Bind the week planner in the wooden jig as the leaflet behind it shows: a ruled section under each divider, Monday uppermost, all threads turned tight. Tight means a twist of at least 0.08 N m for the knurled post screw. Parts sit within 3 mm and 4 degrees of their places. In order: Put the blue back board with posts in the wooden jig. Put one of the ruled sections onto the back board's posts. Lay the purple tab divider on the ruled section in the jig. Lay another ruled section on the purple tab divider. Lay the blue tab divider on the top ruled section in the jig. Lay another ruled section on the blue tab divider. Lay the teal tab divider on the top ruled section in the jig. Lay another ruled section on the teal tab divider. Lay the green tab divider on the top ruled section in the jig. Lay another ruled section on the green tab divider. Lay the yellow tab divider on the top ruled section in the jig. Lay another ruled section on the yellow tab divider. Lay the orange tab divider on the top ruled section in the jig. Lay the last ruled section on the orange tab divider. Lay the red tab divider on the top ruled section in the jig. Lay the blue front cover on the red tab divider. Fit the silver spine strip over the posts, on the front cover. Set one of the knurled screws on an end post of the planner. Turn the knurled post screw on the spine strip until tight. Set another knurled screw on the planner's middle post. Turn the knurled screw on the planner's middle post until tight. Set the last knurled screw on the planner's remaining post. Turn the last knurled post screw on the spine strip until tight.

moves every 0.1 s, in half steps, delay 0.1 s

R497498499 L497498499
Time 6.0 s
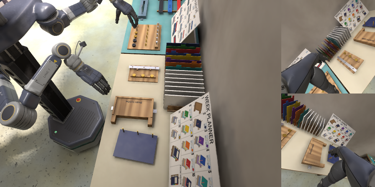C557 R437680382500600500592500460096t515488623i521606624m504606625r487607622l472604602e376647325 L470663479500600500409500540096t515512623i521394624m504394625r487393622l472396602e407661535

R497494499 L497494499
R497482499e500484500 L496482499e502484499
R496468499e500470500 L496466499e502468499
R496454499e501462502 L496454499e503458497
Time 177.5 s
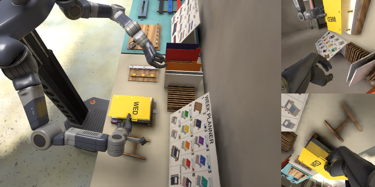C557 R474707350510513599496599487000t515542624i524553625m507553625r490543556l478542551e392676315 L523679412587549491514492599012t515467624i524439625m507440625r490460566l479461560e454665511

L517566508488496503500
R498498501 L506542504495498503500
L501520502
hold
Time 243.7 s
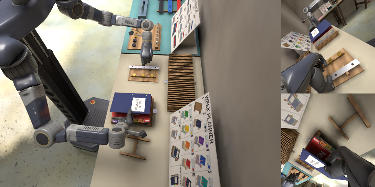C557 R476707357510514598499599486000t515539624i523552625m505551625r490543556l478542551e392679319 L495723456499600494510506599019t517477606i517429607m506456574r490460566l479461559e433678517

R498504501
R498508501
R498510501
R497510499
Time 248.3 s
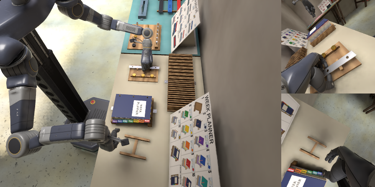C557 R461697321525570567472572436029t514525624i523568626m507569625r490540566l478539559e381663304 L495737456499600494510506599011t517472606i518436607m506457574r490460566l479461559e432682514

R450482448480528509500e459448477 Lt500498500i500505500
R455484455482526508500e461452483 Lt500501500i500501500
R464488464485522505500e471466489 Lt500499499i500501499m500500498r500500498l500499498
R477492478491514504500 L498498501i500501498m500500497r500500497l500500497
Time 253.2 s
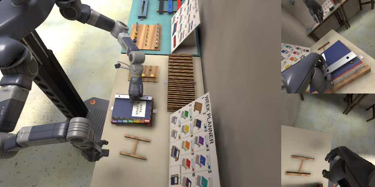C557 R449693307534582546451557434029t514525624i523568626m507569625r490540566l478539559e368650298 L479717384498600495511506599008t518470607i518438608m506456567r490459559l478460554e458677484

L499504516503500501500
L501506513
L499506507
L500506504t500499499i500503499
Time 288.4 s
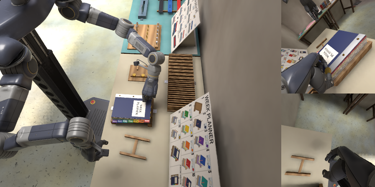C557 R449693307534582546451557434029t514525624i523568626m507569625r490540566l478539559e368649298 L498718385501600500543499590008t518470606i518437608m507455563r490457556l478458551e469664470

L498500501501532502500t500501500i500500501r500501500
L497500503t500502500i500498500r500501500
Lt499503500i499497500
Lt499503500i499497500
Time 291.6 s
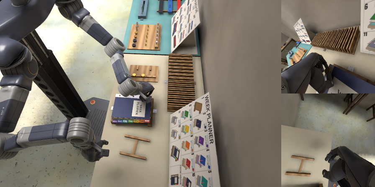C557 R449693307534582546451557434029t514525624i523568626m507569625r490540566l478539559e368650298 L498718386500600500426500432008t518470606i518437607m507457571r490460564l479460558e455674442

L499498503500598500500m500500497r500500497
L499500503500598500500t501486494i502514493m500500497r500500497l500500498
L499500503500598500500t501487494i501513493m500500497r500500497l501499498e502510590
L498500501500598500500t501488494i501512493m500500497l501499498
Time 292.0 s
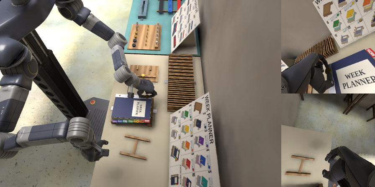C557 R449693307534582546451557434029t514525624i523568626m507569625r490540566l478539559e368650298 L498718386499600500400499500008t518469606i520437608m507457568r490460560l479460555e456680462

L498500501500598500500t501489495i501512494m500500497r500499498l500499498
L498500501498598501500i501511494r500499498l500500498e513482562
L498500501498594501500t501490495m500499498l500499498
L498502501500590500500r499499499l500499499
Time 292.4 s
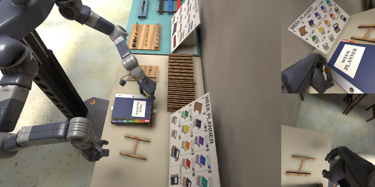C557 R449693307534582546451557434029t514525624i523568626m507569625r490540566l478539559e368650298 L498718386500600501426499567008t518469606i519437608m507457564r490459558l479459552e458679478

L499500503500590500500t500491496i502511495m500499499
L499500503498590501500r500499499
L499500503499590503500
L498502501501592502500
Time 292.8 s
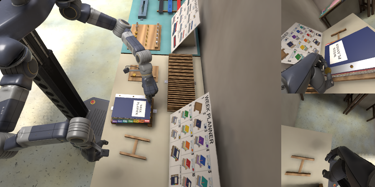C557 R449693307534582546451557434029t514525624i523568626m507569625r490540566l478539559e368650298 L498718385500600500485500599008t518470606i518437608m507455563r490458557l478458551e463672481

L498502501500596500500r499498499
L498502501500598500500
L498500501501584502500t500494498i501507497r500499500
L498500501501546502500t500499500i500501500r501501500
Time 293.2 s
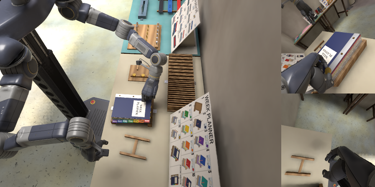C557 R449693307534582546451557434029t514525624i523568626m507569625r490540566l478539559e368649298 L498718385501600500553500585008t518470606i518437608m507455563r490457556l478458551e469664466

L499500503500500500500t500501500i500499500
L498500505500450500500t499503500i499497500r500501500e494524558
L498500505500414500500t499504500i499496500
L498498505498402501500
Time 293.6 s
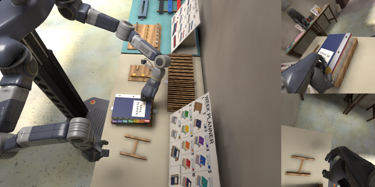C557 R449693307534582546451557434029t514525624i523568626m507569625r490540566l478539559e368649298 L499718385500600500556499583011t518471606i517435608m507455563r491458556l478458551e469663465

L497498503498404501500t500501500i500499500e474534569
L496498502498410501500m500501505r500502503l500501503
L496498500498414501500m500500506r500501506
L498498501500414500500t499500500m500500506r500500505l501503504
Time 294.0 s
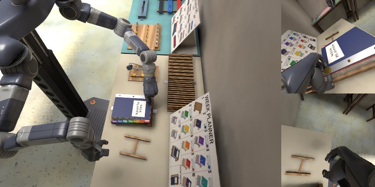C557 R449693307534582546451557434029t514525624i523568626m507569625r490540566l478539559e368649298 L498718386500600500488500599015t518474606i517432608m507456564r490459557l478459552e464670481

L499498503500414500500m500500506r500500503l501501504
L497498503500410500500m500501505r500500502l500501504
L497498503500406500500r500500502e485526454
L498500501500402500500r500500502l500500502
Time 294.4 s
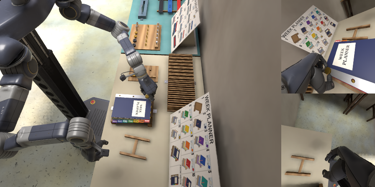C557 R449693307534582546451557434029t514525624i523568626m507569625r490540566l478539559e368649298 L498718386499600500430500572014t517474606i517432608m507456572r490459562l479461557e459677480

L499500503502400499500m500500501r500500502e497506422
L499500503502400499500r500500502
L499498503502402499500
L497500503503402501500e499478402
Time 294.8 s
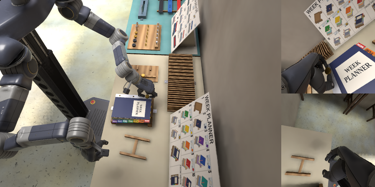C557 R449693307534582546451557434029t514525624i523568626m507569625r490540566l478539559e368649298 L498718386500600499400500507014t517474606i517432608m507457574r490459565l479461559e458679465

L495500504503400501500t500498500i500502500
L496498502501400502500t501495500i501505500
L496498502501404502500i501505500
L495498503502432499500t500500499i500501500
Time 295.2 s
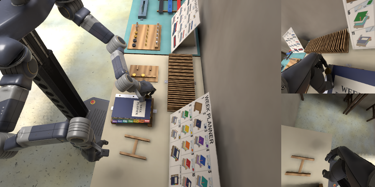C557 R449693307534582546451557434029t514525624i523568626m507569625r490540566l478539559e368649298 L498718386500600499422499438011t517472606i517435608m507457574r490459566l479461559e456674444

L495498503502470499500t500497498i500504497m500500499r500500499l500500499
Lt501491496i502510495m500500497r500500497l500500497
Lt502486494i503514492l501500497
L497498503500504500500m500500497r499500497
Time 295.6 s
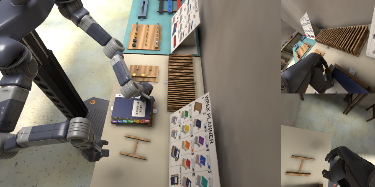C557 R449693307534582546451557434029t514525624i523568626m507569625r490540566l478539559e368649298 L498718386500600500445500417008t517470606i518437607m507457573r491459564l479461558e454670436

L499498503500530500500t501485494i502515493m500500497r499500497l501499498e511510528
L501498502500566500500t501486494m500500497l500499498
L502500504498590501500t500487494i502514493m500500497r500500497l500500498
L500500504498596501500t501488494i503513493m500500497l500500498e511532592
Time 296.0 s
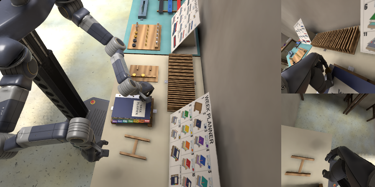C557 R449693307534582546451558435029t514525624i523568626m507569625r490540566l478539559e368650298 L498718386500600501426500432008t518469606i518437608m507457569r490459561l479460555e456673442

L499500503500596500500t500489495i502512494m500500497r500499497l500499498
L501500502502596499500t500490495i502511494m500500497l500499498
L501500502500596500500r500499498e503510589
L499500503498596501500t500491496i502510495m500499498r500499498l500499499
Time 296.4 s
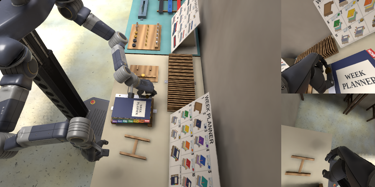C557 R449693307534582546451557434029t514525624i523568626m507569625r490540566l478539559e368650298 L498718386499600501400500498008t518470606i518437608m507457565r490459558l478459552e457679462

L499500503500596500500l500499499e506492574
L498502501500594500500m500499499r500499499
L498502501500592500500
L498502501498590501500r500499500e522466534
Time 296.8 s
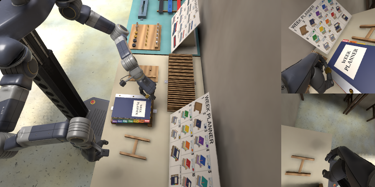C557 R449693307534582546451557434029t514525624i523568626m507569625r490540566l478539559e368649298 L498718386500600501423499564008t518470606i518437608m507456563r490458556l478458551e459678478

L498502501498588501500
L499502503500586500500
L499502503501584502500
L499502503501578502500
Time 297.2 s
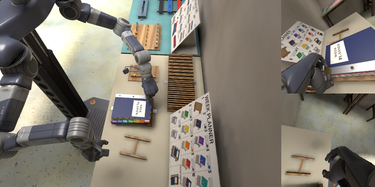C557 R449693307534582546451557434029t514525624i523568626m507569625r490540566l478539559e368649298 L498718385500600500480500598008t518469606i518437608m507455563r490457556l478458551e464670482

L498502501500572500500
L496502502500570500500
L496502502501570502500
L496502502501572502500
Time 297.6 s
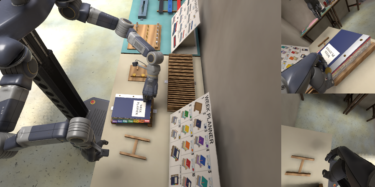C557 R449693307534582546451557434029t514525624i523568626m507569625r490540566l478539559e368649298 L499718385501600500534500594008t519469606i518437608m507455563r490457556l478458551e468665473

L496500502501560502500
L496500502500534500500
hold
hold
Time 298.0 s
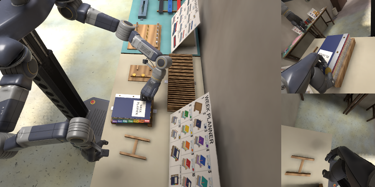C557 R449693307534582546451557434029t514525624i523568626m507569625r490540566l478539559e368649298 L498718385500600499568500573009t521470606i518437608m507455563r490457556l478458551e470660460

Lt495491496
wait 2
Lt497495498i501506497
L499502503501494502500t499499500i500501500
L499502503503460501500t500501500i500499500e498516543
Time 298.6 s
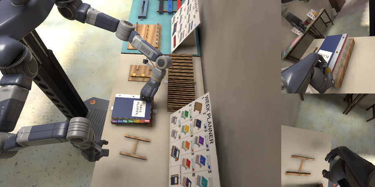C557 R449693307534582546451557434029t514525624i523568626m507569625r490540566l478539559e368649298 L498718385500600499569500573009t521470606i518437608m507455563r490457556l478458551e470660460

L500502504502422499500t500503500i500497500
L499502507500404500500t500504501i499496500
L496498506498402501500t499502501i500499500m500501503r500501502l500501502
L495498503498404501500t497495500m500501511r500503510l501503509e457558544
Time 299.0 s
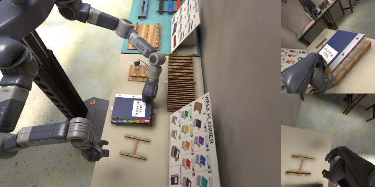C557 R449693307534582546451558435029t514525624i523568626m507569625r490540566l478539559e368650298 L499719385500600501527499596013t521473606i517434608m507455563r490457556l478458551e468666474

L496498500497406499500e452560520
L500496500499418498500
L501496502500454500500t499501499i500502499
L499498503500484500500t500493496i501509496m500500499r500499499l500499499
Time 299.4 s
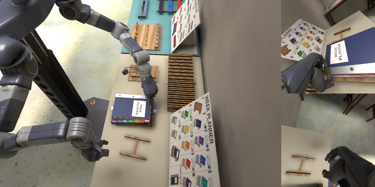C557 R449693307534582546451557434029t514525624i523568626m507569625r490540566l478539559e368649298 L498718385500600500461500592009t518470607i518434608m507456574r490460566l479461560e459677481

L499500503500498500500t501485492i503516492m500500497r500500497l501500497
L499500503500510500500t502481490i504518490l501500497
L499500503500532500500t502486493i503513493m500500497r500500497l501500497
L498500501500552500500t501489495i502511495m500500497r500500497l501500497
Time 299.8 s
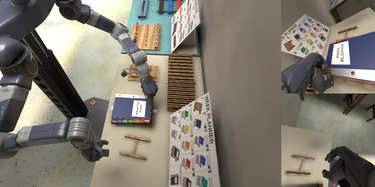C557 R449693307534582546451557434029t514525624i523568626m507569625r490540566l478539559e368649298 L498718385500600500457500590008t518469606i518436607m507456571r490460563l479461557e459677481

L498500501500562500500t500487494i503513493m500500497r500500497
L498500501500562500500t498485492i503515491m500500497r500500497l500500498
L498500501500562500500t498483491i503517490m500500497r500499497l500500498
L498500501500556500500t497482490i503518489m500500497
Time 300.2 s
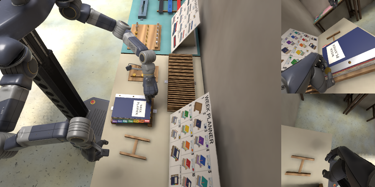C557 R449693307534582546451557434029t514525624i523568626m507569625r490540566l478539559e368649298 L498718385499600500498500600007t522469606i518436607m507456568r490460560l479461554e463673478

L500500500499532498500m500500497r500499498l500499498
L501500502
Lt497480489i500518490m500499498r499499499
L503500501500500500500
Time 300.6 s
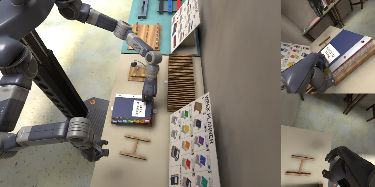C557 R449693307534582546451557434029t514525624i523568626m507569625r490540566l478539559e368649298 L498718385500600500523500597006t522468606i523438607m507456564r491459557l479460552e465670474

Lr499499499l500499499
hold
Lt500486493i502513493
Lt500497499i501503499l500501501
